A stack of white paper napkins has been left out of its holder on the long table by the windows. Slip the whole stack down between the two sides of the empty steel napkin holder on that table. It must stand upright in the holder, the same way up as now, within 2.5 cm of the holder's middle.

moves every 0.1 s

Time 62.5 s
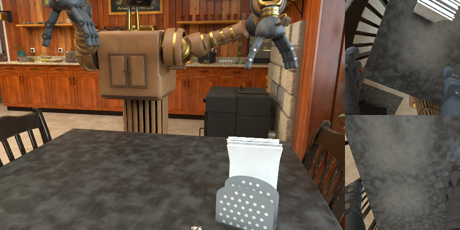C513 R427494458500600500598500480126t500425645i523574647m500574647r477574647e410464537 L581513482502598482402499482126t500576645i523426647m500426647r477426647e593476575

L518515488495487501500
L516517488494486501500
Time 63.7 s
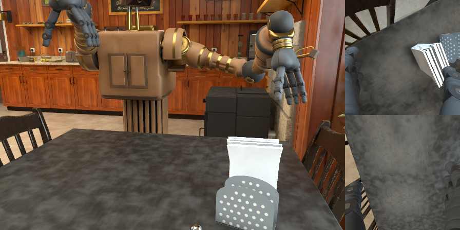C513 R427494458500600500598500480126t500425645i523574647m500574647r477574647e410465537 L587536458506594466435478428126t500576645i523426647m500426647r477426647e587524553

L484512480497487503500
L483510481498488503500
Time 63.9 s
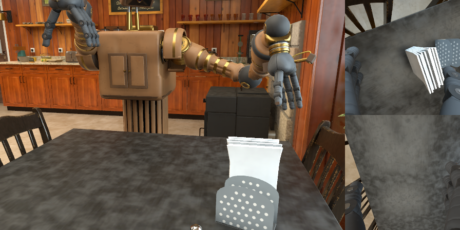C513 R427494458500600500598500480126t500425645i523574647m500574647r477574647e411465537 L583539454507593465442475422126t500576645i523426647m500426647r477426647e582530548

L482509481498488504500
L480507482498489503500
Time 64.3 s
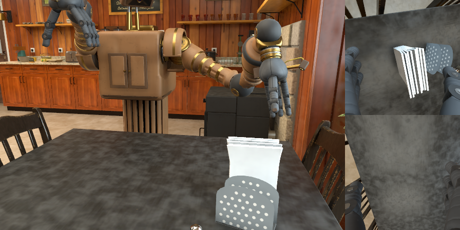C513 R427494457500600500598500480126t500425645i523574647m500574647r477574647e410465537 L575542446508593464458470414126t500576645i523426647m500426647r477426647e572537538

L480503486499491503500
L480501488499492502500
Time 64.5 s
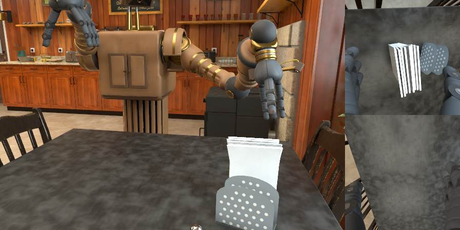C513 R427494457500600500598500480126t500425645i523574647m500574647r477574647e410465537 L570543443508593464464469412126t500576645i523426647m500426647r477426647e566539534

L481499489499493502500
L483499491499494502500
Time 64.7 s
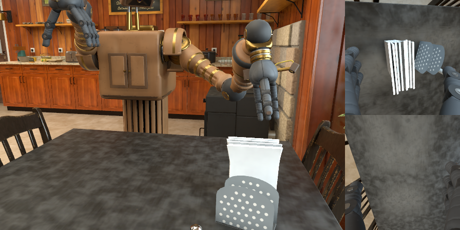C513 R426494457500600500598500480126t500425645i523574647m500574647r477574647e410465537 L566543440509593464469468410126t500576645i523426647m500426647r477426647e562540530

L485499492499495501500
L487499493499496501500
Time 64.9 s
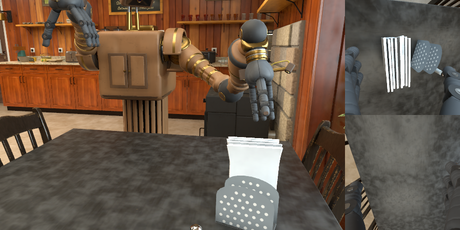C513 R427494458500600500598500480126t500425645i523574647m500574647r477574647e410465537 L563543439509593464473467409126t500576645i523426647m500426647r477426647e558541528

L489499495499496501500
L492498497500497501500
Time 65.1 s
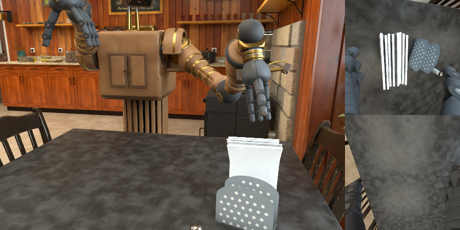C513 R427494457500600500598500480126t500425645i523574647m500574647r477574647e410465537 L561542437510593463476467409126t500576645i523426647m500426647r477426647e556541527

L494499498500498501500
L497499499
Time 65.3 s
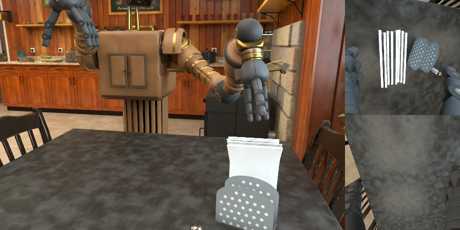C513 R426494458500600500598500480126t500425645i523574647m500574647r477574647e410465537 L560542437510593464477467409126t500576645i523426647m500426647r477426647e555541526

hold
hold
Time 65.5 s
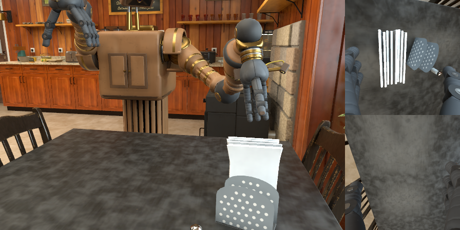C513 R427494458500600500598500480126t500425645i523574647m500574647r477574647e410465537 L560542437510593464477466409126t500576645i523426647m500426647r477426647e554541525

L497505501500500501500t500498500i500502500m500502500r500502500
L494511501500501502500t500490500i500510500m500510500r500510500
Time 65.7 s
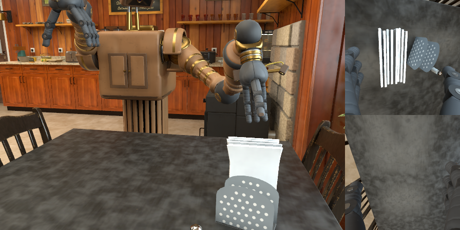C513 R426494458500600500598500480126t500425645i523574647m500574647r477574647e410465537 L559544437509593464478466409126t500574645i523428647m500428647r477428647e554542526

L492518501501501503500t500488500i500512500m500512500r500512500
L490524500501500505500t500489500i500511500m500511500r500511500
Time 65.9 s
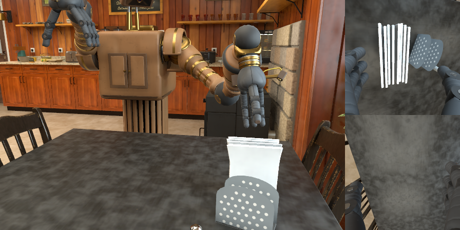C513 R426494458500600500598500480126t500425645i523574647m500574647r477574647e410465537 L557548437506593464478466408111t500566645i523437647m500437647r477437647e555544527

L490530500501501506500t500492500i500511500m500511500r500511500
L492532501501501506500t500493500i500511500m500511500r500511500
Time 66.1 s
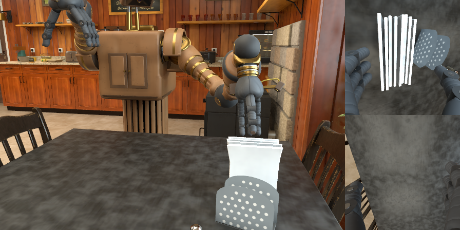C513 R426494458500600500598500480126t500425645i523574647m500574647r477574647e410465537 L554555437502594465479466408100t500561646i523443647m500443647r477443647e555546529

L495529501501500505500t500494500i500511500m500511500r500511500
L498525501500500503500t500494500i500511500m500511500r500511500
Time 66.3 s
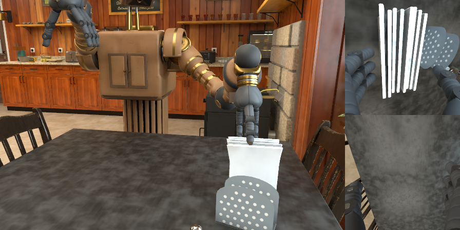C513 R427494458500600500598500480126t500425645i523574647m500574647r477574647e410465537 L554562437498594466480466408090t500558646i523450647m500450647r477450647e556549531

L499519501t500493499i500511500m500511500r500511500
L500512500t500492499i500504500m500504500r500504500
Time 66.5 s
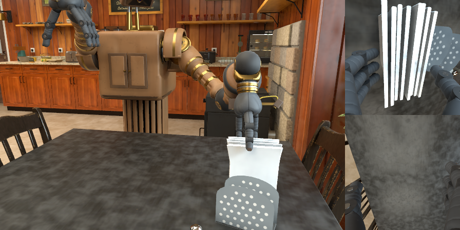C513 R427494458500600500598500480126t500425645i523574647m500574647r477574647e410465537 L553566437498594465480466408080t500554645i523456647m500456647r477456647e556551533

L499506500t500491500i500504500m500504500r500504500
Lt500490500
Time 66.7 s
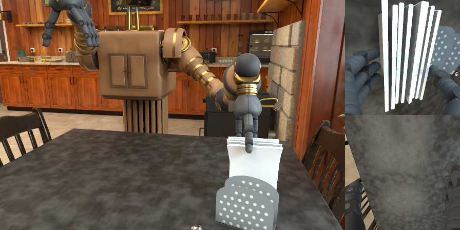C513 R427494458500600500598500480126t500425645i523574647m500574647r477574647e410465537 L553567437498594465480466408074t500549645i523457647m500457647r477457647e556551534

Lt500499500
Lt500498500i500504500m500504500r500504500
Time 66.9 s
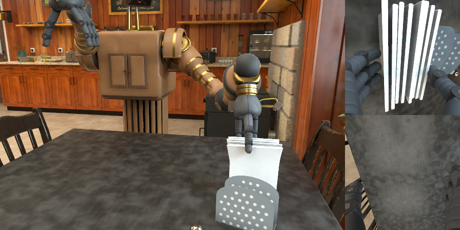C513 R426494458500600500598500480126t500425645i523574647m500574647r477574647e410465537 L553567437498594465480466408071t500547645i523459647m500459647r477459647e556552534

Lt500497500i500505500m500505500r500505500
Lt500496500i500505500m500505500r500505500
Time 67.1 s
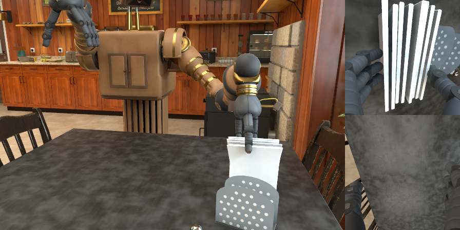C513 R427494458500600500598500480126t500425645i523574647m500574647r477574647e410465537 L553567437498594465480466408066t500546645i523462647m500462647r477462647e556552534

Lt500496500i500505500m500505500r500505500
Lt500496500i500505500m500505500r500505500
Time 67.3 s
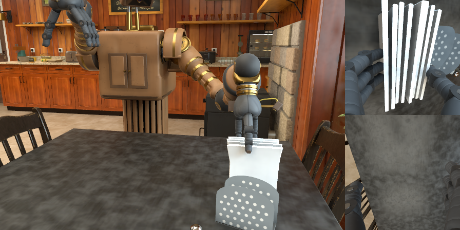C513 R426494458500600500598500480126t500425645i523574647m500574647r477574647e410465537 L553567437498594465480466408061t500544645i523464647m500464647r477464647e556552534

Lt500496500i500505500m500505500r500505500
Lt500495500i500505500m500505500r500505500
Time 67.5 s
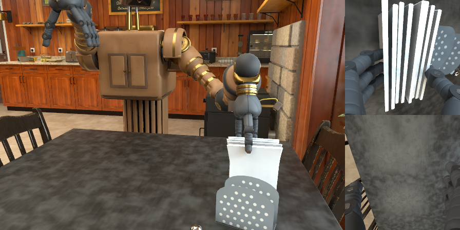C513 R427494458500600500598500480126t500425645i523574647m500574647r477574647e410465537 L553567437498594465480466408056t500542645i523467647m500467647r477467647e556551534

Lt500495500i500506500m500506500r500506500
Lt500495500i500506500m500506500r500506500
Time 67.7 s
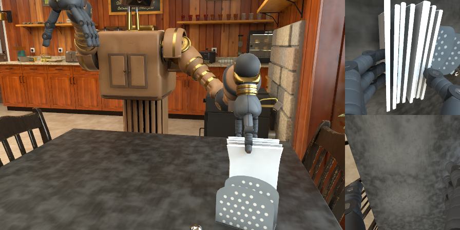C513 R427494458500600500598500480126t500425645i523574647m500574647r477574647e410465537 L553567437498594465480466408051t500539645i523470647m500470647r477470647e556551534

Lt500500499i500506500m500506500r500506500
Lt500498499i500501499m500501499r500501499
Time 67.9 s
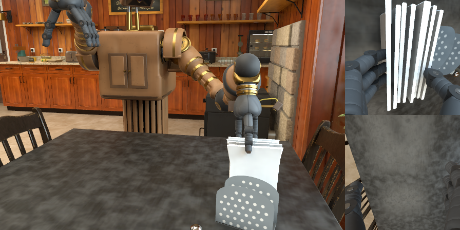C513 R427494458500600500598500480126t500425645i523574647m500574647r477574647e411465537 L553567437498594465480466408050t500540645i523472647m500472647r477472647e556551534

Lt500493499i500502499m500502499r500502499
Lt500491499
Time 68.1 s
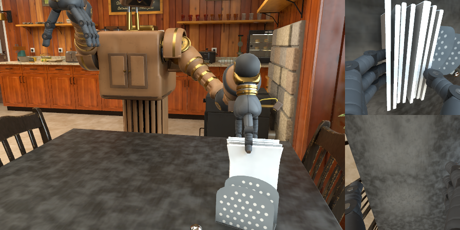C513 R427494458500600500598500480126t500425645i523574647m500574647r477574647e411465537 L553567437498594465480466408049t500538645i523472647m500472647r477472647e556551534

hold
Lt500493499i500504499m500504499r500504499
Li500505499m500505499r500505499
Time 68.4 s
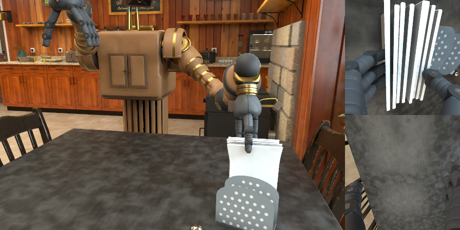C513 R427494458500600500598500480126t500425645i523574647m500574647r477574647e411465537 L553567437498594465480466408046t500536645i523472647m500472647r477472646e556551534

hold
hold
L500492500
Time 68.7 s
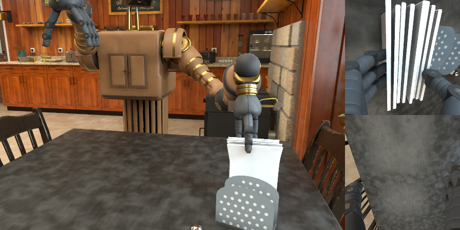C513 R427494458500600500598500480126t500425645i523574647m500574647r477574647e411465537 L553567437498594465480466408045t500536644i523473646m500473646r477473646e556551534

L500483500500501501500
L501472501500502501500
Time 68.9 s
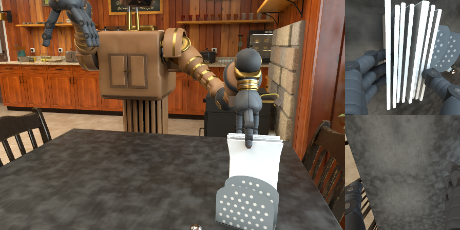C513 R427494457500600500598500480126t500425645i523574647m500574647r477574647e411465537 L553562437497594465479466408045t500536644i523473646m500473646r477473646e556550533

L501463501500503500500
L499457497499506500500
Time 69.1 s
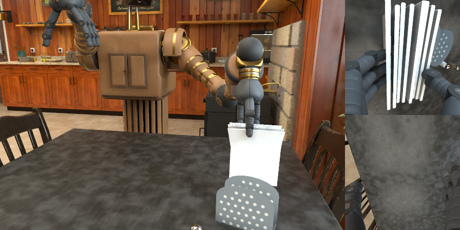C513 R427494458500600500598500480126t500425645i523574647m500574647r477574647e411465537 L553553437496594465477465409045t500536644i523473646m500473646r477473646e556547530

L497456492499509500500
L493461482499509500500
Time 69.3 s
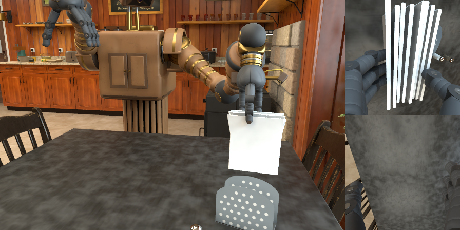C513 R427494458500600500598500480126t500425645i523574647m500574647r477574647e411465537 L553544434493593465470464411045t500536644i523473646m500473646r477473646e554542526

L488468471498509501500
L485478463498510501500
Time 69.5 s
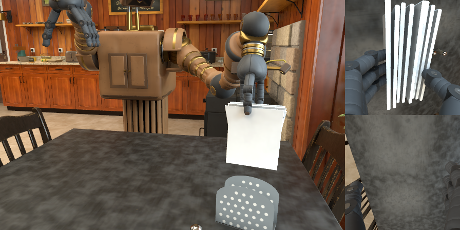C513 R427494458500600500598500480126t500425645i523574647m500574647r477574647e411465537 L550538427489593464464463414045t500536644i523473646m500473646r477473646e549535519

L484486459498509500500
L484492461498508500500
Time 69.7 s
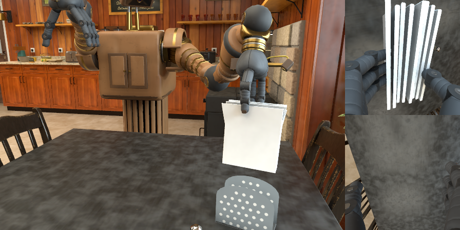C513 R426494457500600500598500480126t500425645i523574647m500574647r477574647e410465537 L546535418486593465458462417045t500536644i523473646m500473646r477473646e541527513

L485496465498508500500
L489499473
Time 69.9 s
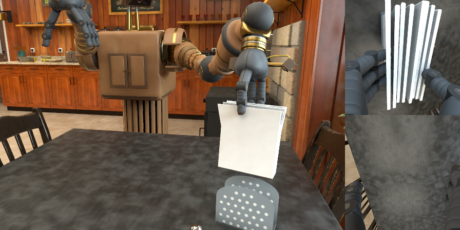C513 R426494457500600500598500480126t500425645i523574647m500574647r477574647e411465537 L543535411484592465454462420045t500536644i523473646m500473646r477473646e536518508

L493500482499502499500
L497500490
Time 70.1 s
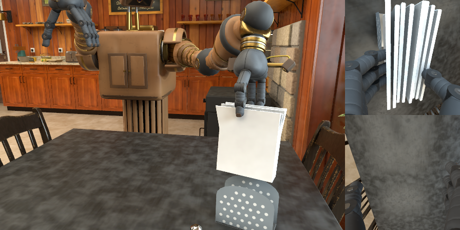C513 R426494457500600500598500480126t500425645i523574647m500574647r477574647e411465537 L541535408484592465453462421045t500536644i523473646m500473646r477473646e533512507

hold
L500499500499499500500
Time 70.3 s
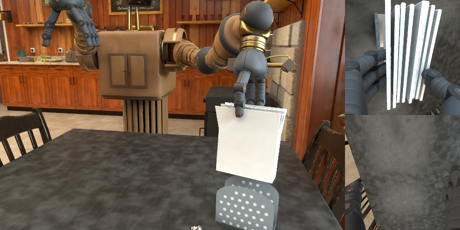C513 R426494457500600500598500480126t500425645i523574647m500574647r477574647e410465537 L541535407484592465453462421045t500536644i523473646m500473646r477473646e532510506

hold
hold
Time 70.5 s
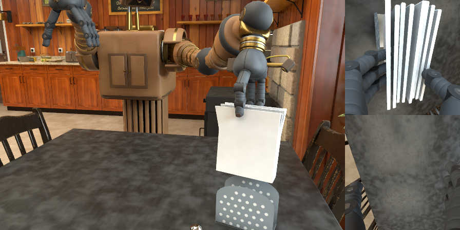C513 R427494458500600500598500480126t500425645i523574647m500574647r477574647e410465537 L541535407484592464453461421045t500536644i523473646m500473646r477473646e533511506

L500505500
L500512500
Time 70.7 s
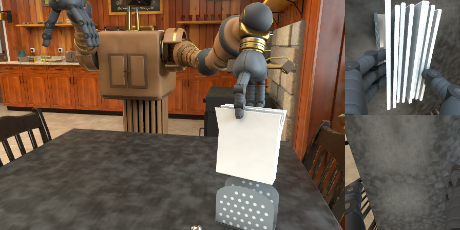C513 R426494458500600500598500480126t500425645i523574647m500574647r477574647e410465537 L541537407484592464453461421045t500536644i523473646m500473646r477473646e533512507

L500517499
L499519499501500499500
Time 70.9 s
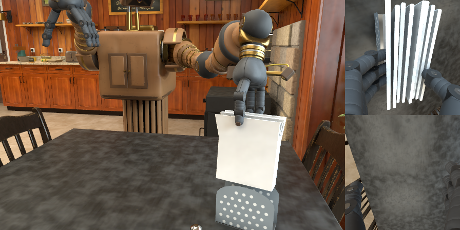C513 R427494457500600500598500480126t500425645i523574647m500574647r477574647e410465537 L541541407485592464453461420045t500536644i523473646m500473646r477473646e533514507

L499525499
L498531499501500499500
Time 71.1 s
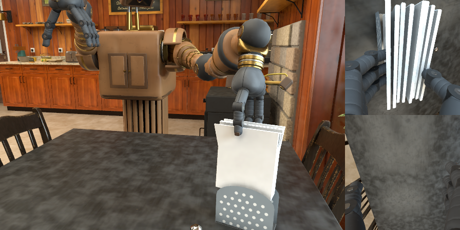C513 R426494458500600500598500480126t500425645i523574647m500574647r477574647e410465537 L541547407485593465453463420045t500536644i523473646m500473646r477473646e532516507

L498535499501500499500
L499535498501500499500
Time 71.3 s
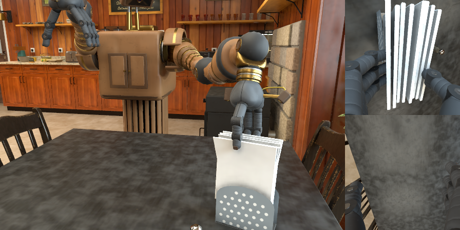C513 R426494458500600500598500480126t500425645i523574647m500574647r477574647e410465537 L541555406486593466453464420045t500536644i523473646m500473646r477473646e532520508

L499530498501499499500
L499523499
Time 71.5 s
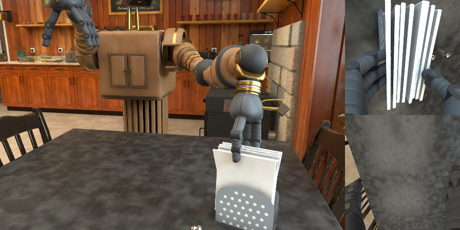C513 R427494457500600500598500480126t500425645i523574647m500574647r477574647e410465537 L540562406487593467453465419045t500536644i523473646m500473646r477473646e531521508

L499516500500500499500
L499511500
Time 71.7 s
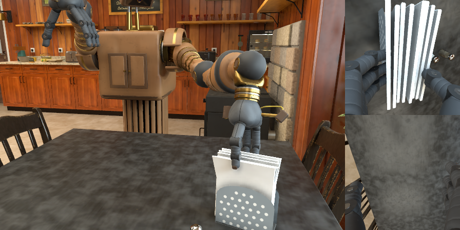C513 R426494457500600500598500480126t500425645i523574647m500574647r477574647e410465537 L540565406487594467453465419045t500536644i523473646m500473646r477473646e531523508

hold
L500501500
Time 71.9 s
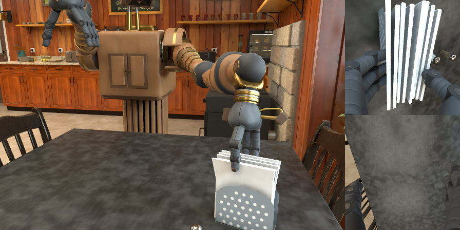C513 R426494458500600500598500480126t500425645i523574647m500574647r477574647e410465537 L540566405487594467453465419044t500536644i523473646m500474646r477474646e531523508

hold
hold
L500499500501500500500t500497500i500502500m500502500r500502500
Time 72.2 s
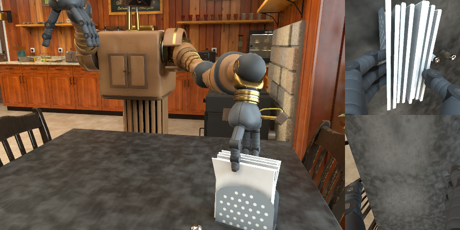C513 R426494458500600500598500480126t500425645i523574647m500574647r477574647e410465537 L540566406487594467453465419044t500536644i523473646m500474646r477474646e531523508

Lt500501500i500500501m500500501r500500501
Lt500502500i500498500m500498500r500498500
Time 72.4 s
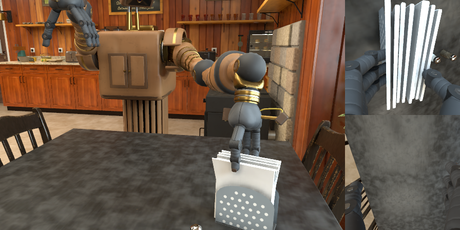C513 R426494457500600500598500480126t500425645i523574647m500574647r477574647e410465537 L540566405487594468453466419046t500537645i523473647m500473647r477473647e531521508

Lt500503500i500497500m500497500r500497500
Lt500504500i500496499m500496499r500496499
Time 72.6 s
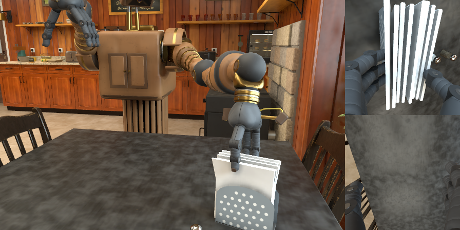C513 R426494458500600500598500480126t500425645i523574647m500574647r477574647e410465537 L540566405487594468453466419049t500538645i523471647m500471647r477471647e531522508

Lt500506500i500490500m500490500r500490500
hold
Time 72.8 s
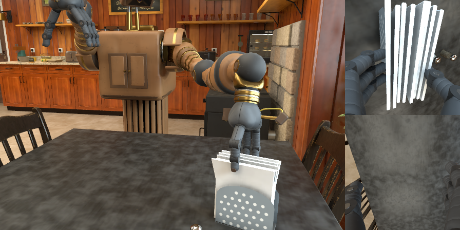C513 R427494458500600500598500480126t500425645i523574647m500574647r477574647e410465537 L540566405487594468453466419057t500541645i523466647m500466647r477466647e531522508

hold
hold
hold
